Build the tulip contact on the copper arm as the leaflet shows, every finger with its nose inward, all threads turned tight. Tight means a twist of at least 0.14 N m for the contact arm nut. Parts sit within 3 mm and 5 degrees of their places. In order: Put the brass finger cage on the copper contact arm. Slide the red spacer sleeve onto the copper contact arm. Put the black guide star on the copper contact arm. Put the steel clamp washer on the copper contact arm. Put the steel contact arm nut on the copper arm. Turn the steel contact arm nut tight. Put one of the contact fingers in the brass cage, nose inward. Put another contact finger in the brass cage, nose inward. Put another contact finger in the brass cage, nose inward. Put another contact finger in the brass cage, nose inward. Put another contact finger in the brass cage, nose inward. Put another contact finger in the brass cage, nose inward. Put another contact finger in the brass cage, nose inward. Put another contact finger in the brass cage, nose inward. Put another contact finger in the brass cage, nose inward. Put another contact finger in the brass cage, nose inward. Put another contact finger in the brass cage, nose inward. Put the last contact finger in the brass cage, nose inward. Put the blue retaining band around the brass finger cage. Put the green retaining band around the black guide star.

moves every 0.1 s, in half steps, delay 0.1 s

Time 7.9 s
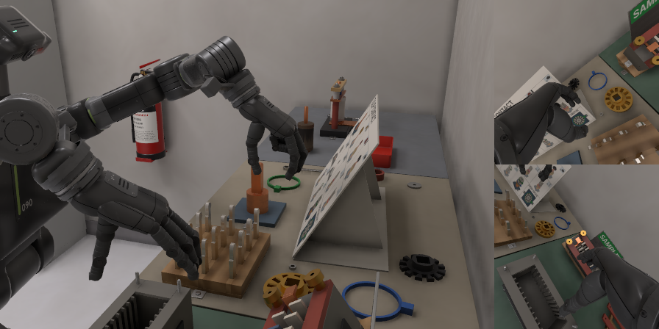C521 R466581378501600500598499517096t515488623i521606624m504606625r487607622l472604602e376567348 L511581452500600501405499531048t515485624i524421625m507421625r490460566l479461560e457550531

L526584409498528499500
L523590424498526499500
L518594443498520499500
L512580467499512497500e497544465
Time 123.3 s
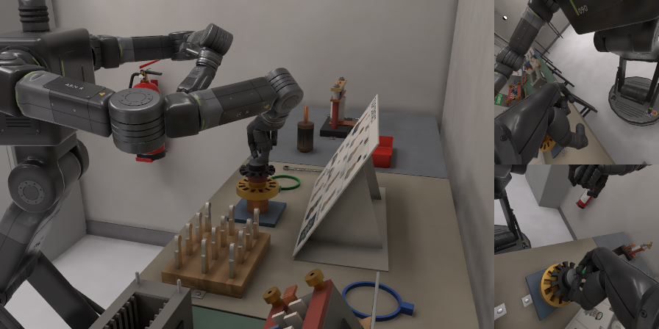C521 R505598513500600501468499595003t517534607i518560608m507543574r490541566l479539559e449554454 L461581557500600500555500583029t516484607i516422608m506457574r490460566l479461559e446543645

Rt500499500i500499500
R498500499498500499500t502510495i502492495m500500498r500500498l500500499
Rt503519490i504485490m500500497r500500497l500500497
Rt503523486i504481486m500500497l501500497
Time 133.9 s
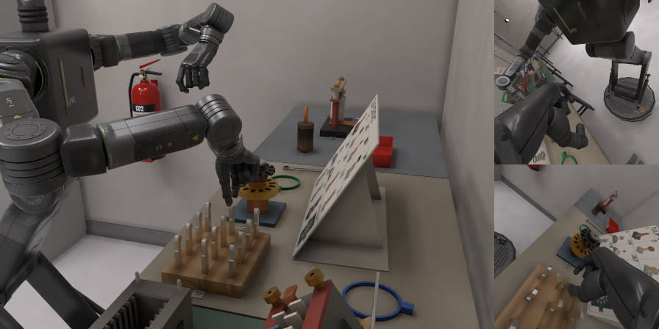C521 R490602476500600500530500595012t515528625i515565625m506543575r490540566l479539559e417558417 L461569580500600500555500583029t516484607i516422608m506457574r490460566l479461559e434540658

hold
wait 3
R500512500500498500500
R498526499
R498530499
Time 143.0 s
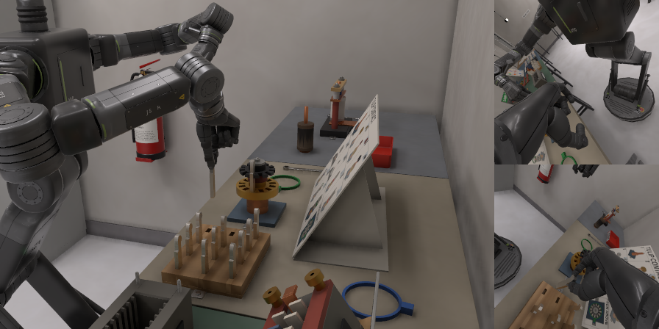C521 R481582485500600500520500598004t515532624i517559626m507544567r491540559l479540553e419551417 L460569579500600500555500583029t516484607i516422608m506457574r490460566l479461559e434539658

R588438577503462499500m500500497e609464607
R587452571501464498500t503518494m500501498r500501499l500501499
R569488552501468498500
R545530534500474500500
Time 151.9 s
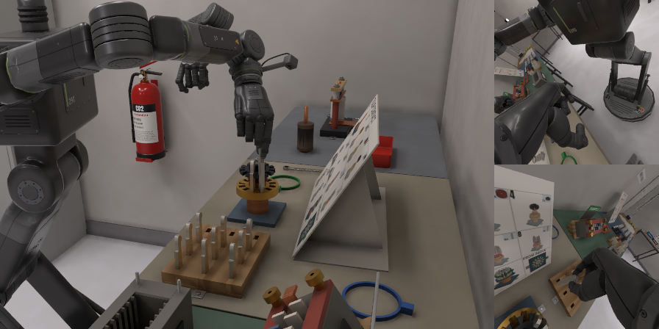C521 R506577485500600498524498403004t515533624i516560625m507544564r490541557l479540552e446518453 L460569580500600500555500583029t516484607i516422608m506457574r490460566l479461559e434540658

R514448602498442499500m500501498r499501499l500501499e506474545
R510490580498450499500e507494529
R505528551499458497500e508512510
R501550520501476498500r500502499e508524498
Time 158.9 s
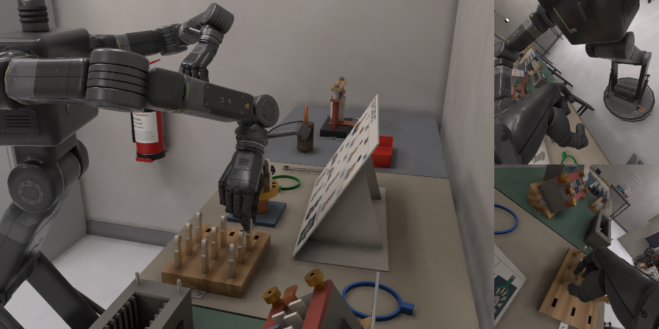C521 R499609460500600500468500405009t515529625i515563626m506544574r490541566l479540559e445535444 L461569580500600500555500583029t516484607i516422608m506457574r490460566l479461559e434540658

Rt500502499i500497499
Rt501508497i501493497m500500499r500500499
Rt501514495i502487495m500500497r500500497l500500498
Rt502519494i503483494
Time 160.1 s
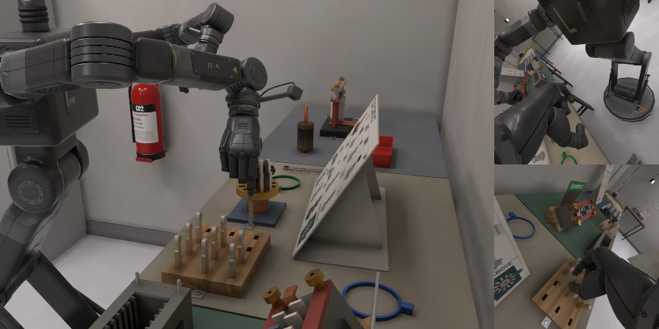C521 R500588463500600500500500400003t515533624i517560626m507544567r490541559l479540554e440523440 L460569580500600500555500583029t516484607i516422608m506457574r490460566l479461559e434540658

R526438606498430499500e511462541
R530450615498432499500m500501498r499501499l500501499e515472546
R529454617498430499500e513478542
R525460615501424498500e512484537
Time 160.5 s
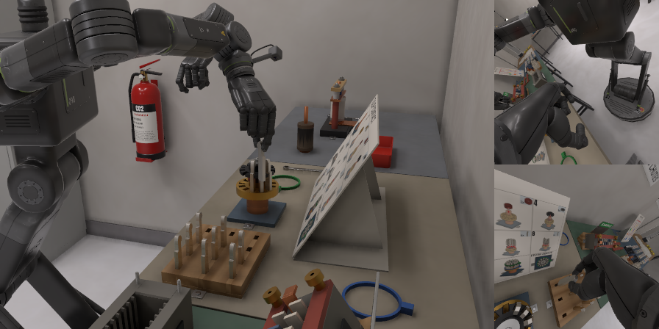C521 R506574484500600498551498414004t515533624i517560626m507544564r490542557l478541552e441514448 L461569580500600500555500583029t516484607i516422608m506457574r490460566l479461559e434540658

R521470610501420498500r500501499e508492524
R516502582501428498500e507510507
R509536552501442498500e507526493
R503554521501468498500
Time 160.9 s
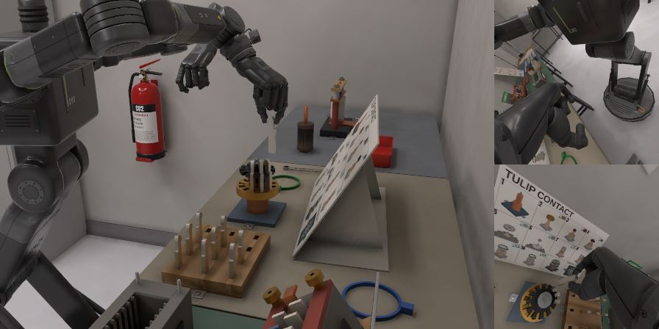C521 R512569507502600498589498454004t515533624i517560626m507545563r490543556l478541551e444512454 L460569580500600500555500583029t516484607i516422608m506457574r490460566l479461559e434540658

R499552502501488498500
R498530496
R498508496
hold
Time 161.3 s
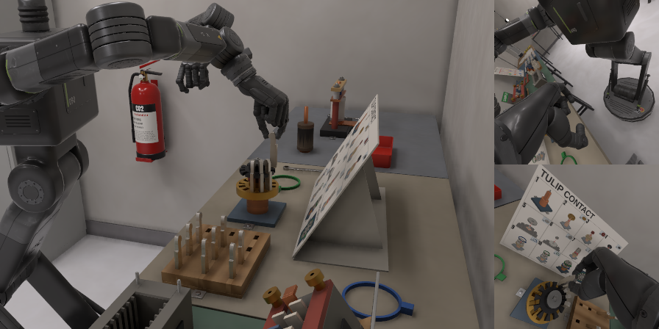C521 R513579510502600498595497468004t515533624i517560626m507545563r490543556l478541551e445518452 L461569580500600500555500583029t516484607i516422608m506457574r490460566l479461559e434540658

hold
hold
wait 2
R498498496
hold
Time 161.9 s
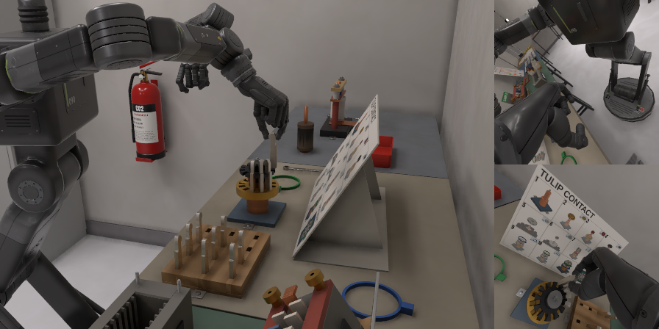C521 R513579510503600499594497467004t515533624i517560626m507545563r490543556l478541551e445518452 L461569580500600500555500583029t516484607i516422608m506457574r490460566l479461559e434540658

hold
Rt504516495i502483493
hold
R497500501
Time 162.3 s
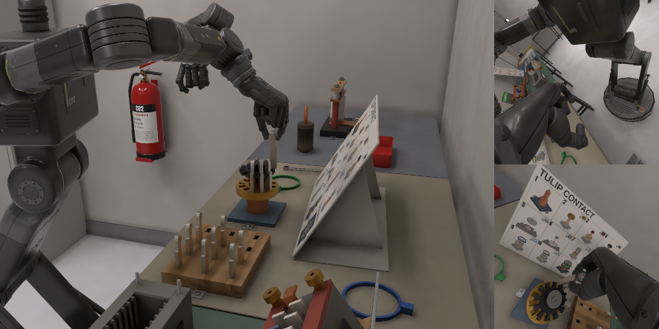C521 R513579509503600499594497467004t516533624i517560626m507545563r490543556l478541551e445518452 L461569580500600500555500583029t516484607i516422608m506457574r490460566l479461559e434540658

R497502501
R497508501
R497512498t501517494i502484494
R497510498
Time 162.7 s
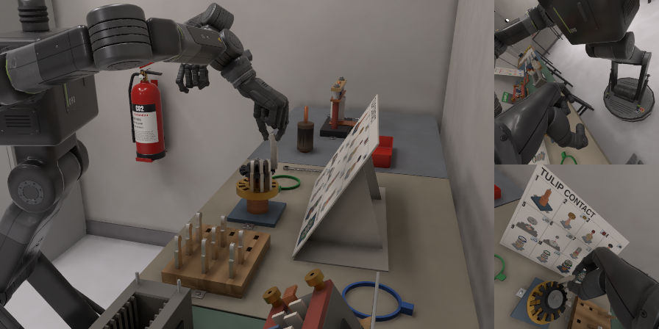C521 R513580510503600499594497467004t518533624i517559625m507545563r490543556l478541551e445519452 L461569580500600500555500583029t516484607i516422608m506457574r490460566l479461559e434540658

hold
hold
hold
R498494499
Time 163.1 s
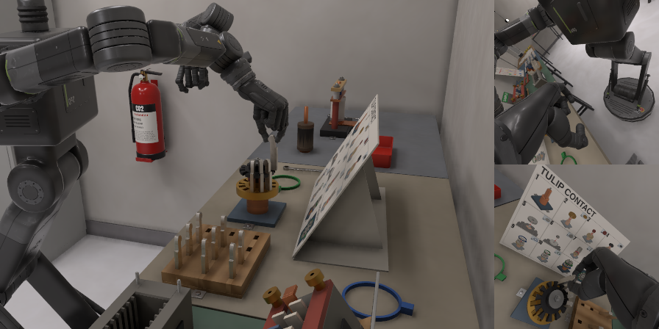C521 R513581510503600499594497467004t517533624i517559625m507545563r490543556l478541551e445519452 L460569580500600500555500583029t516484607i516422608m506457574r490460566l479461559e434540658

R497484498
R497484498t500516495
hold
hold
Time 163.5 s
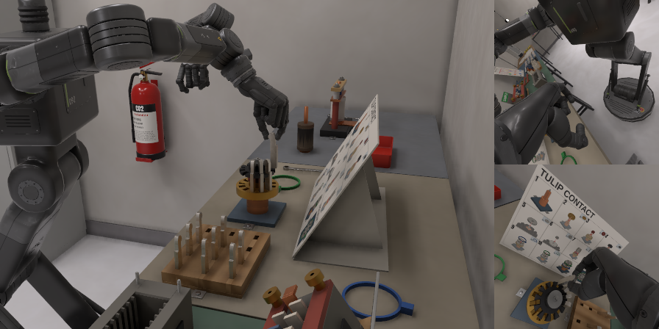C521 R513579510502600499594497467004t517533624i517559625m507545563r490543556l478541551e445518452 L461569580500600500555500583029t516484607i516422608m506457574r490460566l479461559e434540658

hold
R497500498502496501500
R498504496502492501500
R498510496
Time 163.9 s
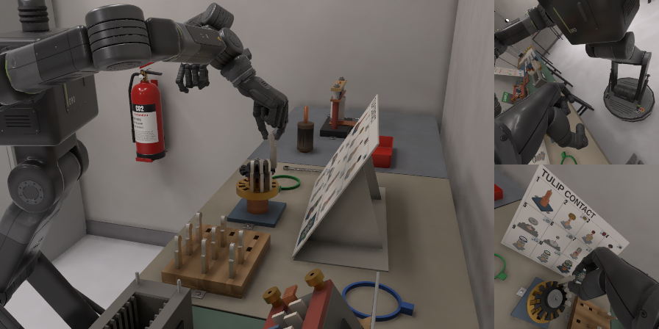C521 R512579510502600499595498469004t516533624i517559625m507545563r490543556l478541551e445518451 L461569580500600500555500583029t516484607i516422608m506457574r490460566l479461559e434540658

R497510498500498500500
R497506498
hold
hold
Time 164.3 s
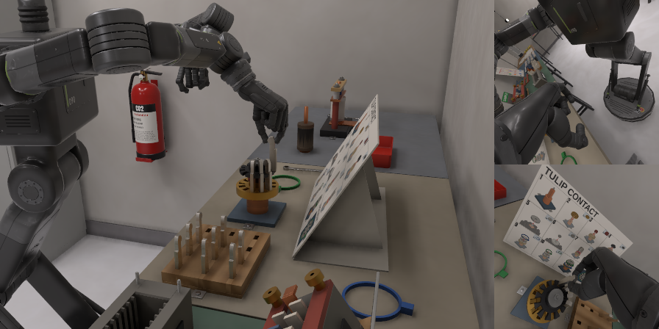C521 R512581509502600499596498471004t516533624i517559625m507545563r490543556l478541551e445520450 L461569580500600500555500583029t516484607i516422608m506457574r490460566l479461559e434540658

hold
R496518499e502504501
R496538499e505512503
R496544499500498500500
R497536501
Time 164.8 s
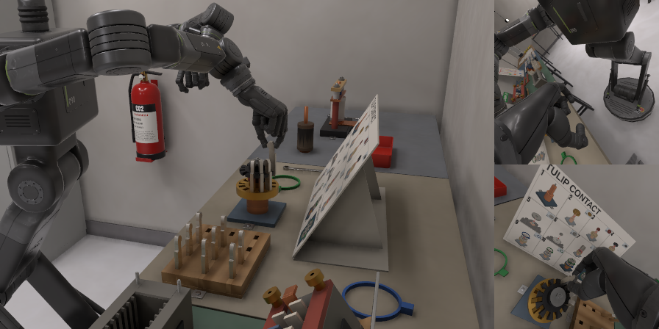C521 R512586510502600499596498471004t516533624i517559625m507545563r490543556l478541551e446521451 L460569580500600500555500583029t516484607i516422608m506457574r490460566l479461559e434540658

R497526501
R497518498t500513496i501487495
R497508498t500504499i500496499
Rt500499500i500501500
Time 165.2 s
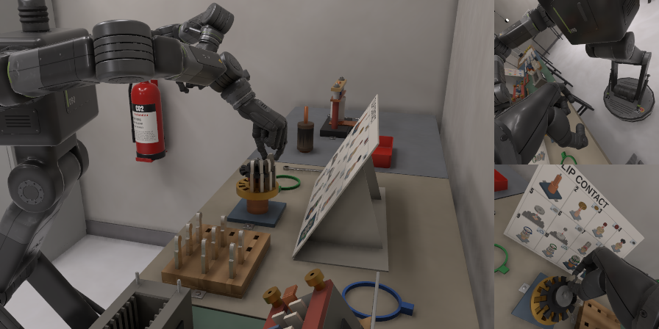C521 R512592510502600499596498472004t516533624i516559625m507545563r490543556l478541551e447524451 L461569580500600500555500583029t516484607i516422608m506457574r490460566l479461559e434540658

R498498499t500499500i501501500
Rt500498500i500501500
Ri500501500
Ri500502500m500500501r500500501
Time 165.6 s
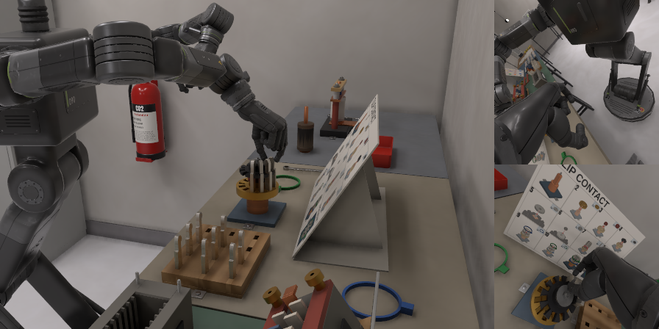C521 R512593510502600499596498472007t516531625i516561625m507545563r490543556l478541551e447525451 L461569580500600500555500583029t516484607i516422608m506457574r490460566l479461559e434540658

Rm500499503r500499502l500499502
Ri499501500m500498504r500499504l501497503
Rt499500500i499501500m500497505r500499503l500498505
R497496498t499498500i499502500m500500507r500497504
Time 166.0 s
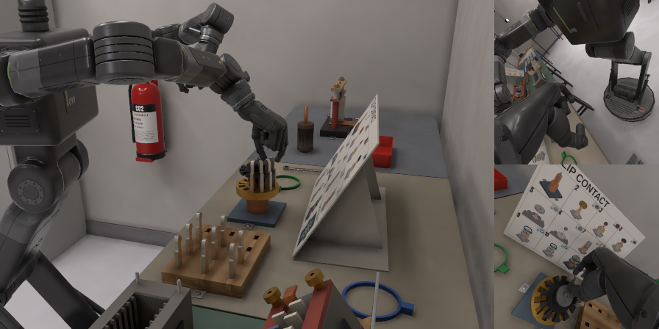C521 R512593510502600499596498472009t516530624i516563625m507544566r490542558l478540553e447525451 L461569580500600500555500583029t516484607i516422608m506457574r490460566l479461559e434540658

R497482498r500499505l501500503
R496466495500504500500l501500502
R489452483500524500500i500501500m499500502r500501503l501500502
R480450465500546500500r500500502e493464507
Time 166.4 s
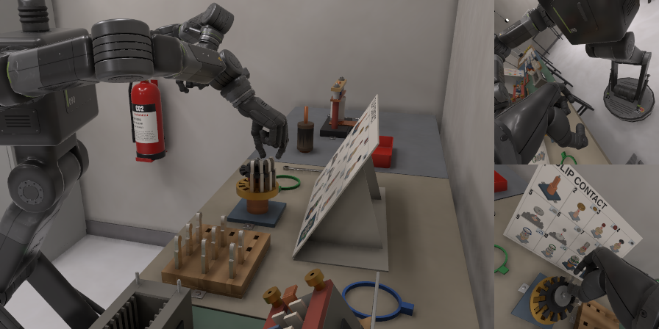C521 R512589509502600499596498471011t515528625i515565626m507544572r490540564l479539558e446523451 L461569580500600500555500583029t516484607i516422608m506457574r490460566l479461559e434540658

R464472434502562501500l500500501
R453500407501570503500m500500501
R447518391501572503500
R444522389500570500500e478508457
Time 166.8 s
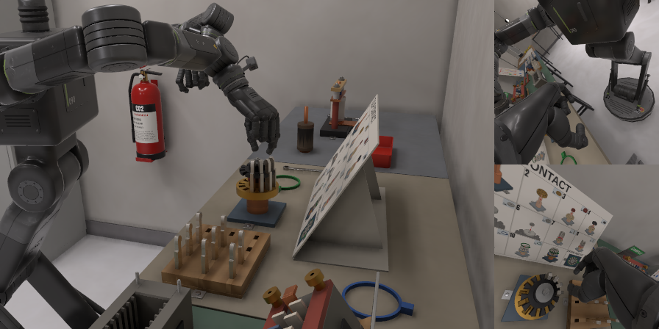C521 R505584497501600500576499435011t515528624i515566626m506543574r490540566l479539559e443519448 L460569580500600500555500583029t516484607i516422608m506457574r490460566l479461559e434540658

R445524390500568500500e475508455
R445524390499570502500e473512454
R444526392501570503500
R445528395501570503500
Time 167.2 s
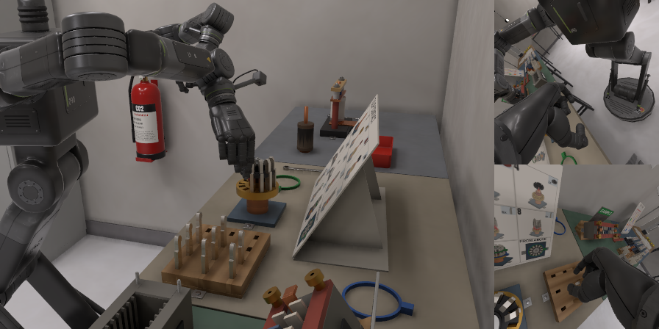C521 R494589475501600500535499406012t515528624i515566626m506543574r490540566l479539559e438521438 L461569580500600500555500583029t516484607i516422608m506457574r490460566l479461559e434540658

R450536405500570500500
R459548420500566500500
R473548449500552500500e494526487
R488540478499534502500
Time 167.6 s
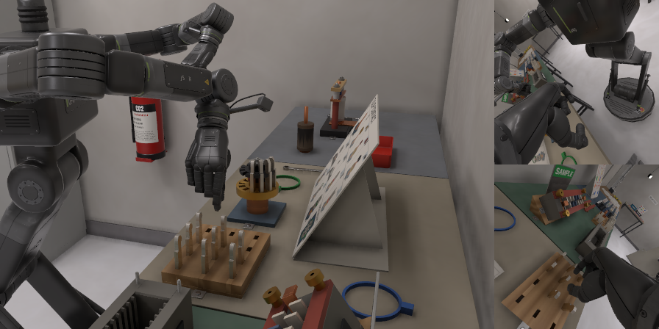C521 R483597455501600500485500401012t515528624i515566626m506543574r490540566l479539559e432528429 L460569580500600500555500583029t516484607i516422608m506457574r490460566l479461559e434540658

R495522497499518502500
hold
hold
hold
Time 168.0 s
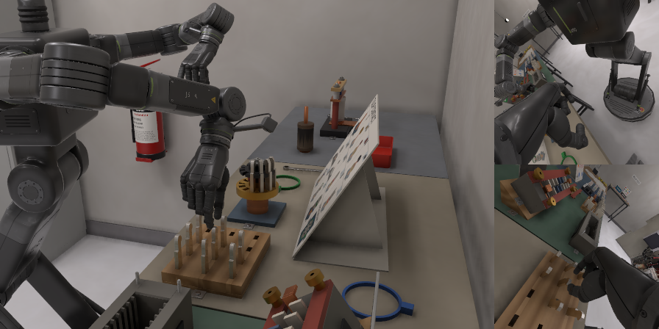C521 R482603452500600500468500405012t515528624i515566626m506543574r490540566l479539559e433530429 L461569580500600500555500583029t516484607i516422608m506457574r490460566l479461559e434540658

hold
hold
hold
R499498502
hold
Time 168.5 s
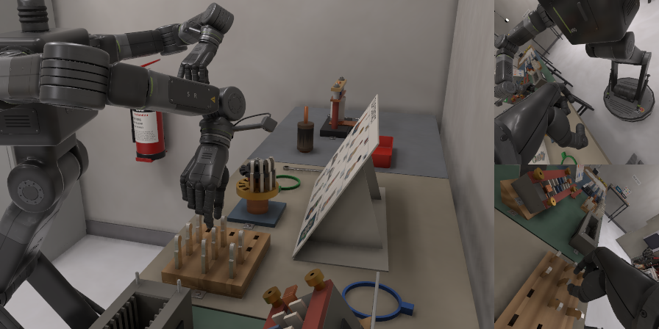C521 R482602452500600500469500405012t515528624i515566626m506543574r490540566l479539559e433530429 L461569580500600500555500583029t516484607i516422608m506457574r490460566l479461559e434540658

hold
hold
R498512499
R498526499
R499530502
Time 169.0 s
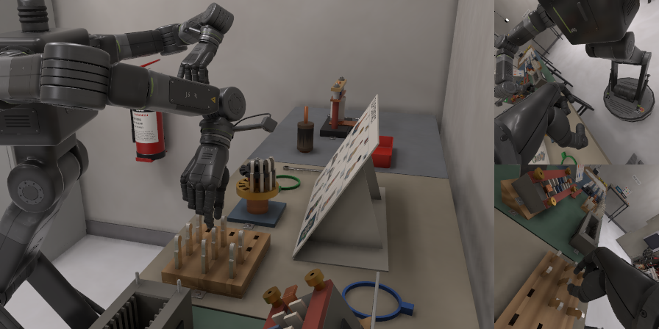C521 R482603452500600500469500405012t515528624i515566626m506543574r490540566l479539559e433531429 L460569580500600500555500583029t516484607i516422608m506457574r490460566l479461559e434540658

R499524502t500503500i500497500
R497514501t500505500i500495500
Rt500505500i500494500
Rt500505500i500494500
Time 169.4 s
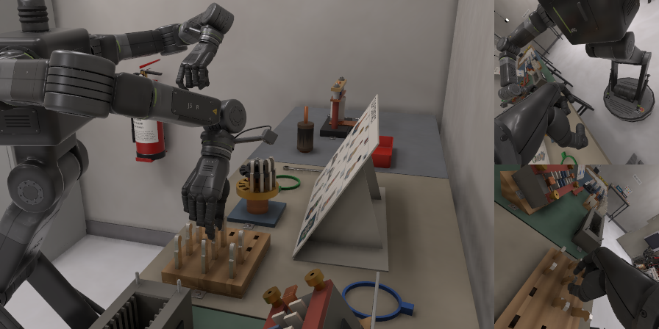C521 R482609452500600500469500405008t515530625i515564626m506543574r490540566l479539559e434534430 L461569580500600500555500583029t516484607i516422608m506457574r490460566l479461559e434540658

Rt500501500i500498500
Rt500507497i501493497m500500499r500500499
R498498499t501514495i502487495m500500497r500500497l501500498
Rt502518494i503483494
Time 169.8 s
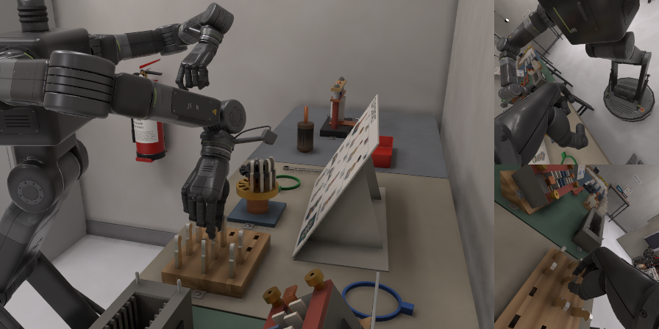C521 R482609452500600500469500405005t515532625i515561626m506543574r490540566l479539559e434534430 L460569580500600500555500583029t516484607i516422608m506457574r490460566l479461559e434540658

R498494499i503484494m500500497r500500497l501501497
R497474501m500500497r500500497
R499450502501496498500m500500497r500500497l500500498
R499424504500476500500m500500497r500500497l500500498e480460487
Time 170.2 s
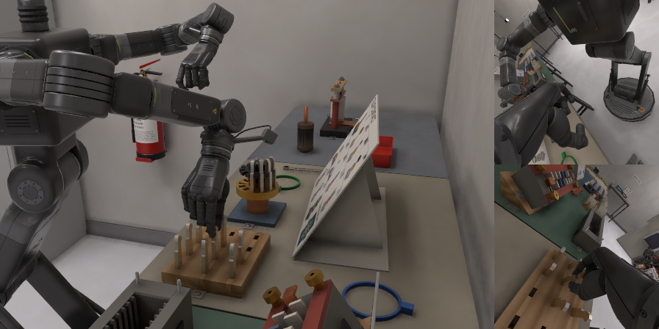C521 R482607452500600500469500405003t515533624i516560625m506543570r490540562l479540556e434533430 L461569580500600500555500583029t516484607i516422608m506457574r490460566l479461559e434540658

R502404508500454500500e474450485
R508392520500436500500m500500497r500501497l500501498e472444489
R518390535498428499500e474446492
R530402556497424501500m500500497l500501498e490452508
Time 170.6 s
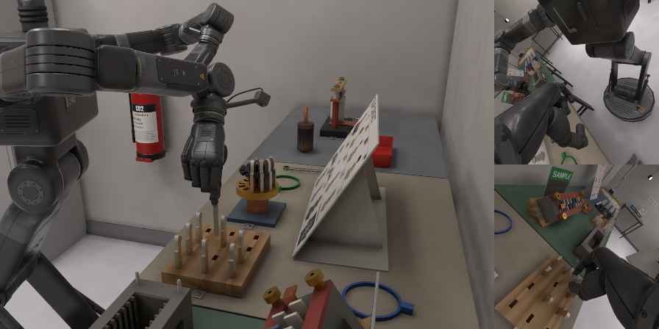C521 R483589454500600500498500400003t515533624i516560625m506544567r490540559l479540554e428523427 L460569580500600500555500583029t516484607i516422608m506457574r490460566l479461559e434540658

R542422575497426501500m500500497r499501499e506460523
R548438591498420499500e513470528
R547452596500416500500m500501499r500501499l500501499e512480522
R545464596501412498500e511490517
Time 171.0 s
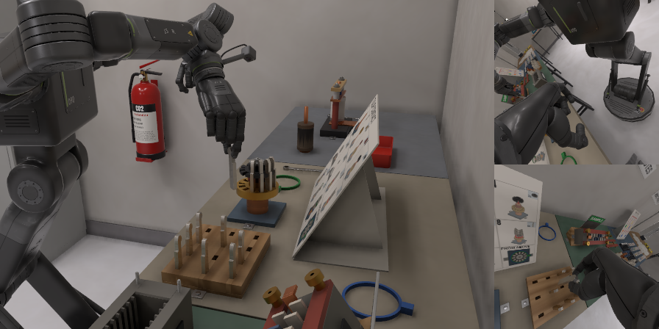C521 R492572469500600499551499414003t515533624i516560625m506544563r490541557l478541552e428514430 L461569580500600500555500583029t516484607i516422608m506457574r490460566l479461559e434540658

R542472597499412497500e513498516
R543482602499416497500r499501499e522506521
R545492606501422498500e530508531
R546502612503428499500e538512541
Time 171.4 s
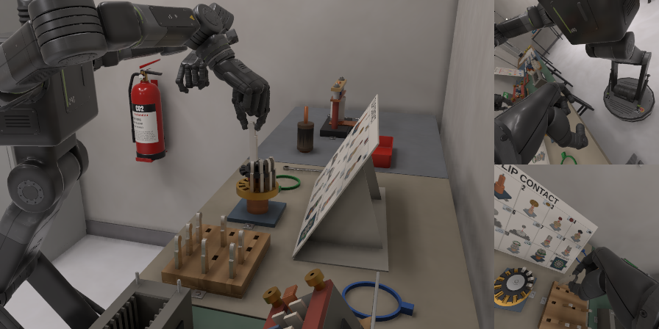C521 R502566490501600498592498461004t515533624i516560625m506545563r490542556l478542551e432513435 L460569580500600500555500583029t516484607i516422608m506457574r490460566l479461559e434540658

R543510609502434497500e541520546
R532532583502448497500e532530531
R520554554503458499500e523538515
R508556524503476499500
